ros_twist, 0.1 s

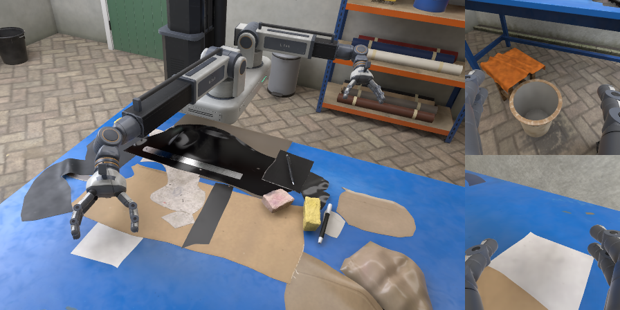R 116 -1027 46, 52 -80 -30, -82 -56 8, 108, tips 0 -63 146, 12 63 147, -12 63 147. L 616 -8 7, 26 -88 -39, -96 -27 -1, 126, tips 0 75 145, 12 -74 147, -12 -74 147. Camera 546 -1435 690, -25 75 -61, 93 36 6

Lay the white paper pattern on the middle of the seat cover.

right_twist: {linear: {x: 0.008, y: 0.003, z: -0.013}, angular: {x: 0.00, y: 0.00, z: 0.00}}
right_gripper: {position: 0.107}
right_thumb: {thumb_x: 0.000, thumb_y: -0.071, thumb_z: -0.010}
right_index: {index_x: 0.000, index_y: 0.046, index_z: -0.010}
right_middle: {middle_x: 0.000, middle_y: 0.034, middle_z: -0.021}
left_twist: {linear: {x: 0.000, y: 0.000, z: 0.000}, angular: {x: 0.00, y: 0.00, z: 0.00}}
left_gripper: {position: 0.126}
left_thumb: {thumb_x: 0.000, thumb_y: 0.000, thumb_z: 0.000}
left_index: {index_x: 0.000, index_y: 0.000, index_z: 0.000}
left_middle: {middle_x: 0.000, middle_y: 0.000, middle_z: 0.000}
